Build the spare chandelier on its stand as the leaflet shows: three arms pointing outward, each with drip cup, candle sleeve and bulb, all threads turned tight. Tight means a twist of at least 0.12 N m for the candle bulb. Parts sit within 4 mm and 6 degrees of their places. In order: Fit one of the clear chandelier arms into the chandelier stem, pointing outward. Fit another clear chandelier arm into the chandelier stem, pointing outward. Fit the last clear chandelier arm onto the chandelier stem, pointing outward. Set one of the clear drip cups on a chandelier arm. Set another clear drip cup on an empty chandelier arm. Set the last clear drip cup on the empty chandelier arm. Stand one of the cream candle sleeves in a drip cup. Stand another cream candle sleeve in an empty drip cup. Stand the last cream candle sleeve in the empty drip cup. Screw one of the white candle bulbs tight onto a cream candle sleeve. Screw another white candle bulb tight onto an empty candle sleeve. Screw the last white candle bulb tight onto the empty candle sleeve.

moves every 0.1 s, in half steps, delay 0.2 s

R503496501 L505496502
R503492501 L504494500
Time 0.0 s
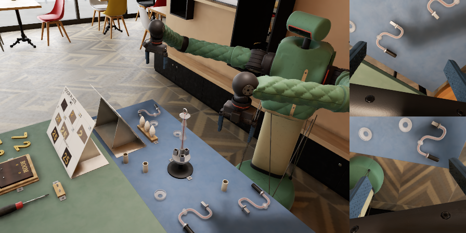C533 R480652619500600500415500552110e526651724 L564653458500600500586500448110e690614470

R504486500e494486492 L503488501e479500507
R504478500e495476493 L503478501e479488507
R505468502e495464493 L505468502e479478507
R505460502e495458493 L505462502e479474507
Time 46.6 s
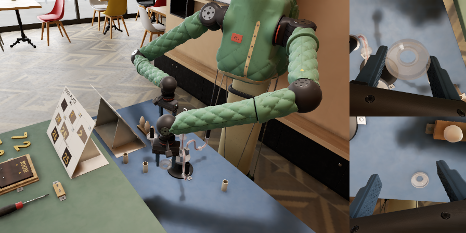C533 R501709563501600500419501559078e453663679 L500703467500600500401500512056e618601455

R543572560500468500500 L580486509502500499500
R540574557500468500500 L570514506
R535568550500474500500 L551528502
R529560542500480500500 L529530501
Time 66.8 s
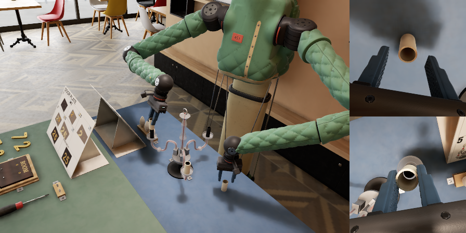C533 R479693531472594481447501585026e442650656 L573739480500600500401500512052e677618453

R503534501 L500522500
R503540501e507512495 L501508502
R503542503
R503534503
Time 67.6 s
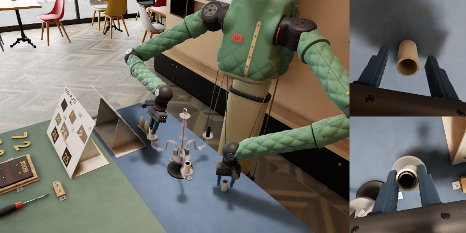C533 R479708531472594481447501585026e445655657 L573747480500600500401500512052e675622453

L501498502500498500460
L501498502500498500460
L501498502500500500460
L503498501500500500460
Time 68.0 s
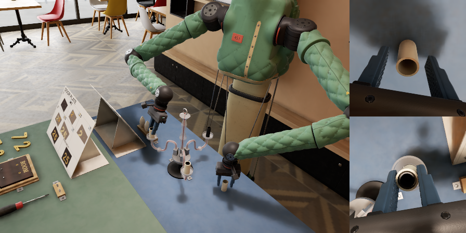C533 R479708531472594481447501585026e445655657 L573747480500600500401500511052e675622453

L503496501500500500471
hold
hold
L501498502
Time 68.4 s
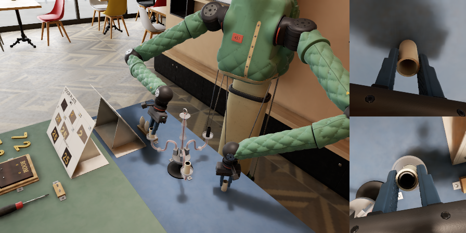C533 R479708531472594481447501585026e445655657 L573747480500600500401500511027e675622453

hold
hold
R501498502
R501498502500500500520
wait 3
R503494503 L501494502
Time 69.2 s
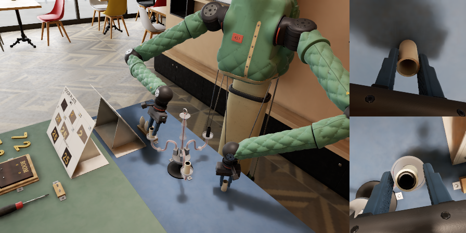C533 R479708531472594481447501585046e445655657 L573747480500600500401500511027e675622453

R509478505 L501476502
R511460510 L500454504
R513448525502494499500 L497430514
R514446542503486497500 L493414525e500462491
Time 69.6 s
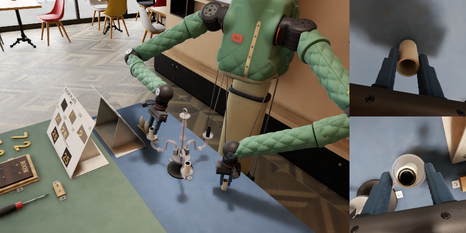C533 R480705531472594481447502585046e445655657 L573743480500600500401500511027e675621453

R510454559506478493500 L491408539e493460490
R504468575509470490500 L486408548500500500500e488468492
R498490580510468489500 L482414554e482474493
R496508580511466491508 L480414559500500500500e474472491
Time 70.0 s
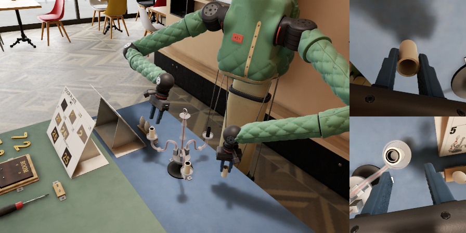C533 R482695541478596481437501577046e442648664 L571725486500600500401500511027e678613452

R493528575513466490500 L483420560e468474492
R491542569513466490500 L481418563e464474492
R494550561512468493500 L480420565500502500500e459474492
R494556557513466494500 L480424570e453476492
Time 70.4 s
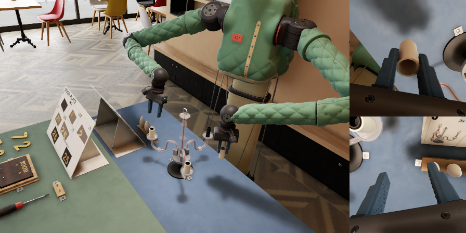C533 R481698558490598486419500559054e439638681 L566707499499600499401500511027e674606450

R493560553515466494500 L480432574500500500500
R494562546513468494500 L480442579
R498560536512472497500 L478462586501500502500
R498554525510478498500 L476480591e415510504
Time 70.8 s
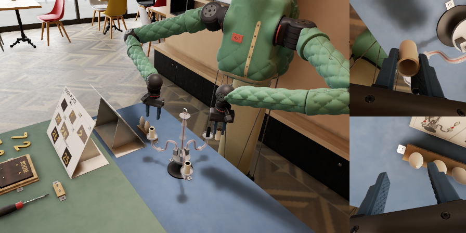C533 R479712570498600494407500536054e440634691 L561691515499600499401499511027e664601449

R500544515506486499500 L481500580
R501532508 L485512565
R505516502 L491520545
R504500500 L498520525
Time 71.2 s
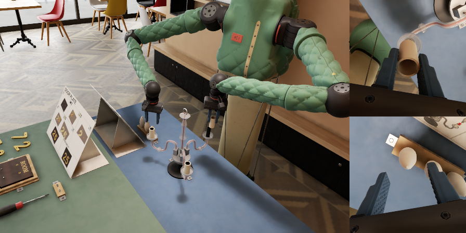C533 R478723575500600500402500522054e441636692 L557688531499600499401499511027e647603449

L502512510
L503504503498500501500
hold
hold
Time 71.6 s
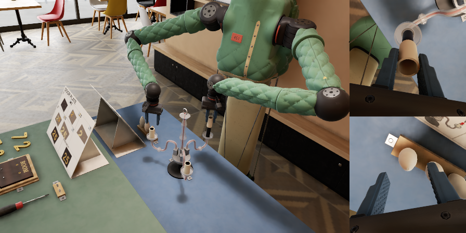C533 R478725575500600500402500522054e441637692 L555692538499600499401499511027e641608451

R501516502502500499500e498506486 L503504501
R501536502 L503510501
R502546499 L502514499
R503552501 L502516499
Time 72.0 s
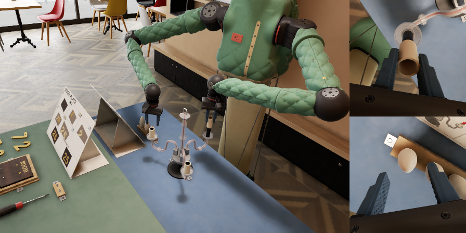C533 R478727576500600500402500522054e441637691 L555693538499600498401499511027e641608451

R503552501 L503524501e495510502
R503550503 L503534501
R503538501 L503540501
R503526501 L502542499
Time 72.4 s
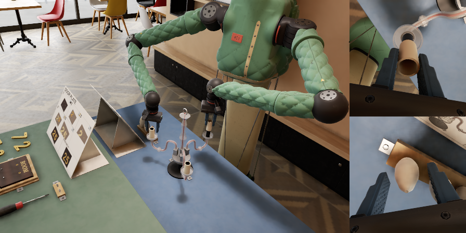C533 R478740576500600501402500522054e443642689 L555698538499600499401499511027e640611451

R503512501 L502536499
R503502501 L503526501
L503514501
hold
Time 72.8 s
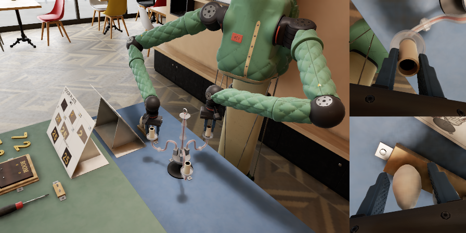C533 R478745576500600501402500522054e444645688 L555706538499600498401499511027e640616453

hold
R502496499500500500474
hold
hold
R503498501
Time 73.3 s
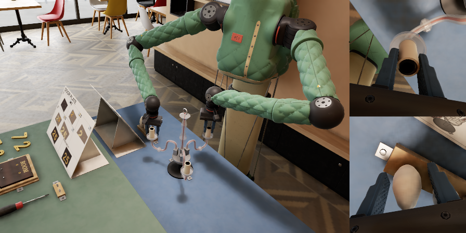C533 R478745576500600501402500522054e444645688 L555708538499600498401499511027e640618453

hold
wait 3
L503498501500500500519
hold
hold
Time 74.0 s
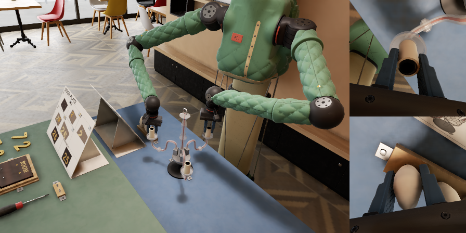C533 R478745576500600500402500522033e444645688 L555708538499600498401499511027e640618453

hold
R503486501 L504488500e497488497
R503468501 L504470500e498478495
R502444499500498500500 L502452495e503468492
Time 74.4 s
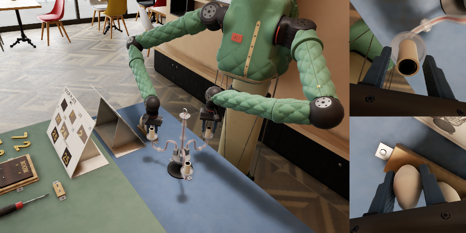C533 R478745576500600501402500522033e444645688 L555708538499600498401499511046e640618453

R504426494500494500500 L505440487e511460491
R504412483500484500500 L505432467502500499500e527452488
R504402474500474500500 L505432441e548448486
R504398463500468500500 L508442422e554448489
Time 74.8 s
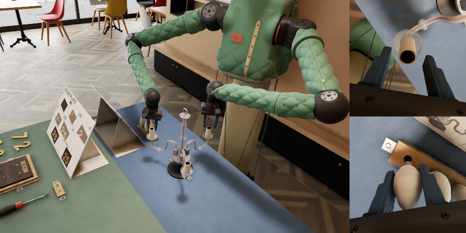C533 R478735575500600500402500520033e442640689 L555699536499600498401499511046e641611451

R505400456500464500500 L508454414501500497500
R504402450500464500500 L506466414
R503402446497464499500 L505478426
R503406442499464498500 L504488444
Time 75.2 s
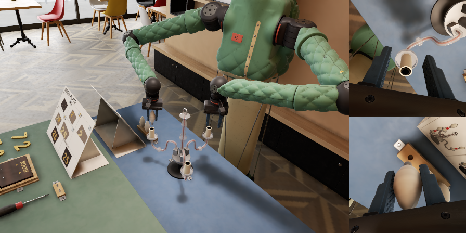C533 R478711566500600500400500493033e439634685 L556686518500600500401500511046e654600449

R502410436500464500500e483488427 L504494459
R503428427500466500500 L504498474
R506448414500466500500 L504498489
R508476414500470500500
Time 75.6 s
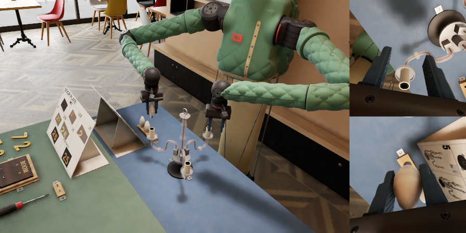C533 R478693554501600499405501469033e435631674 L556684507500600500401500512046e662596448

R509502420498474501500
R507518440498482501500
R507524466498492501500
R505518487
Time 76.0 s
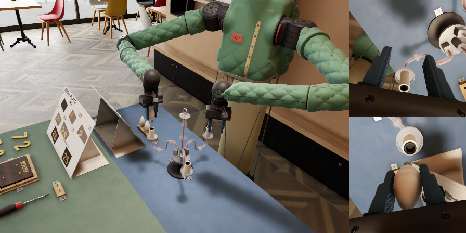C533 R479689534502600500415501447033e435633655 L556684505500600500401500511046e663596448

hold
hold
hold
hold
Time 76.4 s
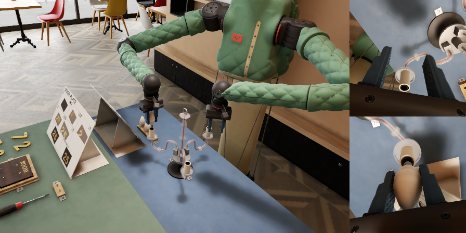C533 R479692531501600499416501445033e436636651 L556684506500600500401500511046e663596448

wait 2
R504498500
L504498500
hold
L503498501
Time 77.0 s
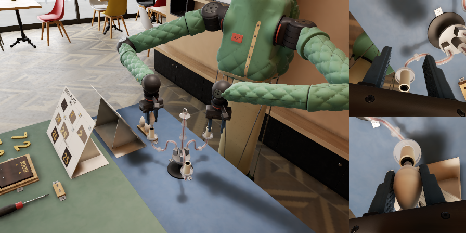C533 R480692531501600499416501445033e436636650 L556684506500600500401500511046e663596448

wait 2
R503502501
R504508500503500501500
R504510500
R502510499
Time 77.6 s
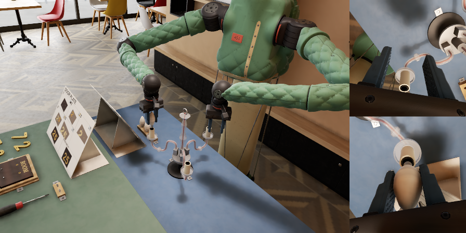C533 R480693531501600499416501445033e436636650 L556684505500600500401500511046e663596448

R503512501
R503514501
hold
R504502500
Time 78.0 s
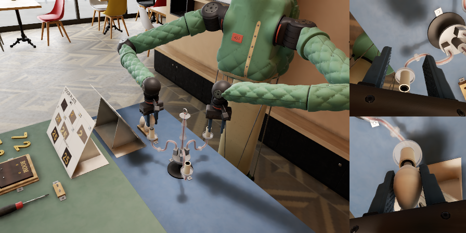C533 R480695531501600500416501445033e436638650 L556684505500600500401500511046e663596448

hold
hold
R504500500500542500500 L516492491e513490499
R504502500500584500500e509522492 L532484479
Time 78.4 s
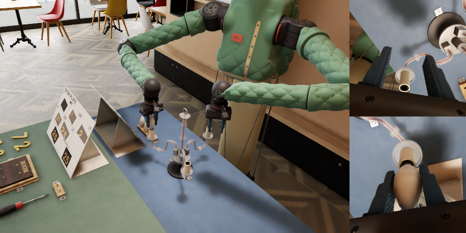C533 R479697531501600500416501445033e437638650 L556684506500600500401500511046e663596448

R504502500500598500500 L547474468
R504502500501604502500 L562468458500500500540
R504502500501602502500 L568464455500500500540
R504502500501600502500 L569464453500500500540e589480514
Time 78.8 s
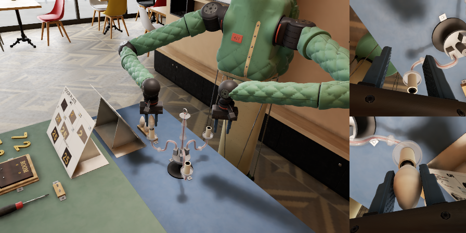C533 R479697531502600500400502493033e438641651 L562681501500600500401500511046e672593449

R503502501503602501500e516530491 L570464450500500500540e587476519
R503502501503600501500 L565466454500500500540e580480519
R503504503502600499500 L555472461500500500540
R503504503502604499500 L547480468499500498540
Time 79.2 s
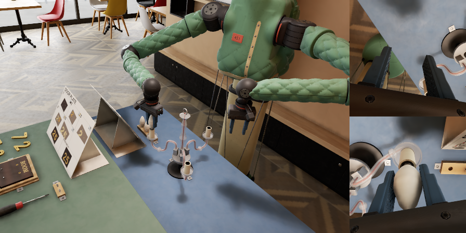C533 R480697531502600500430501571033e441647651 L579673489500600500401500512046e693588452

R503502501503604501500e520534491 L536486478499500498533
R503502501503602501500 L524492485
R503504501502602499500 L512496493
R503504503500602500500
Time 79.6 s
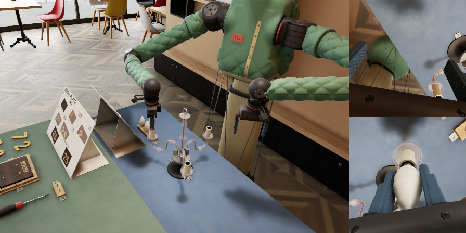C533 R480697531501600500499500600033e444654652 L588669483500600500401500512110e707586457

R503504503500600500500e526540491
R503502501502594499500
R503502501500558500500
R503502501500520500500
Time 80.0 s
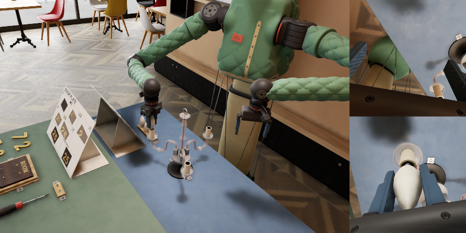C533 R480697531502600500569499572033e449662652 L589669482500600500401500512110e709586457

hold
hold
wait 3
L499496503
hold
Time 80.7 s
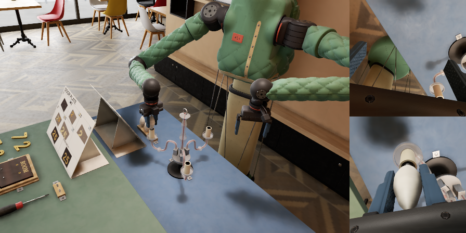C533 R479697531502600500580498559033e451665652 L589669482500600500401500512110e709586457

hold
L502498504
hold
R504502500500500500511
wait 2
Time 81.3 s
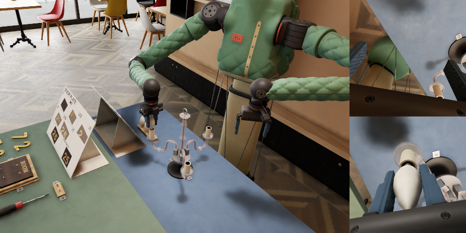C533 R479697531502600500580498559033e451665652 L589669482500600500401500512110e709586457

hold
R502496504498476501500
R500496504497432499500
R499498503497402499500e474460491
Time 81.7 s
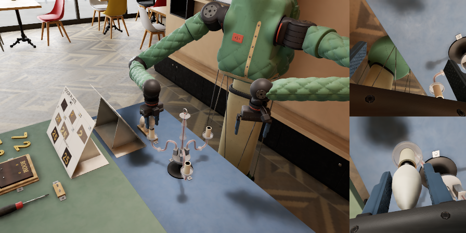C533 R480698531502600501579498561044e451665652 L589669482500600500401500512110e709586457

R497498503498396501500
R499496503498392501500 L499498503
R501498502497394499500
R501496502499394498500
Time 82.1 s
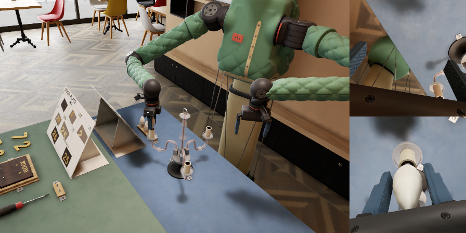C533 R480698531501600500527499596044e447658652 L589669482500600500401500512110e709586457

R502496504500392500500e480464485
R499496503498392501500
R499498503497394499500
R501498502497394499500
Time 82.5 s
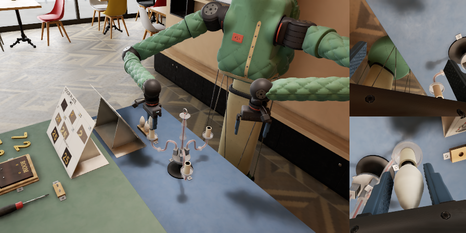C533 R480698531501600501440500580044e442650651 L588669482500600500401500512110e709586457

R501498502497394499500
R501496502500394500500
R501496502500394500500e488472483
R501496502498392501500
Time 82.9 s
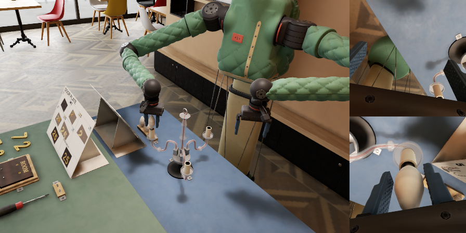C533 R480698531501600500401501511044e439644651 L588669482500600500401500512110e709586457

R500498504497392499500
R502498504497392499500
R501496502498392501500
R501498502498392501500e491476484
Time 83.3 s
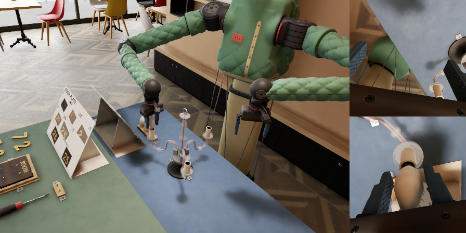C533 R480698531502600500424501434044e436638650 L588669482500600500401500512110e709586457

R501498502497392499500
R499496503498392501500
R501496502498394501500
R502498504500392500500
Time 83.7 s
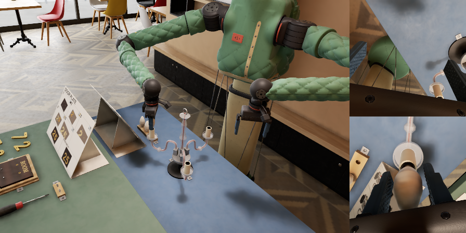C533 R480698531501600500497500400044e434632649 L588669482500600500401500512110e709586457

R499496503497392499500
R501498502497394499500e494478485
R501496502498392501500
R501496502498416501500
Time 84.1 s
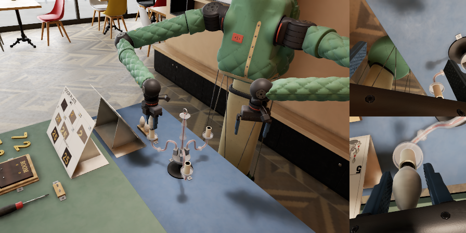C533 R480698531502600500572498430044e433628648 L588669482500600500401500512110e709586457

R501498502499462498500
R502498504500492500500
hold
R501498502500500500484
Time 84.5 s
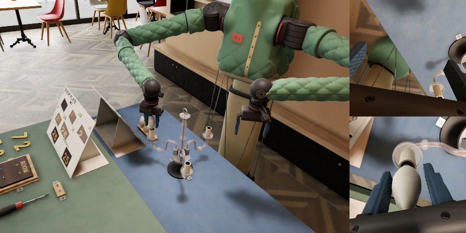C533 R480698531502600500596498471044e432624647 L588669482500600500401500512110e709586457

hold
hold
hold
R501498502500524500500
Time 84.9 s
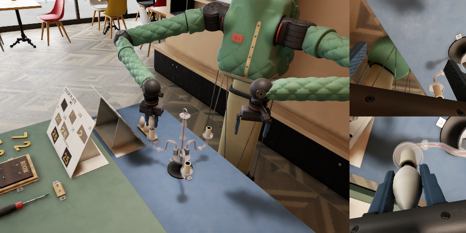C533 R480697531502600500596498472034e432624647 L588669482500600500401500512110e709586457

R501498502500568500500
R501498502500598500500
R501498502502608499500
R501498502503608501500e508522492
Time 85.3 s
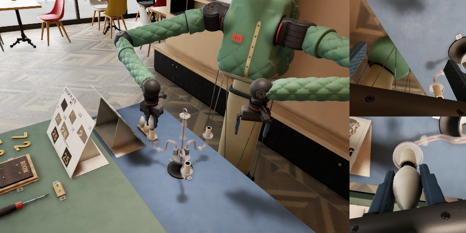C533 R480698531502600500581498442033e432626648 L588669482500600500401500512110e709586457

R501498502503606501500
R501498502503608501500
R502498504503608501500
R502500504501606502500e508522494
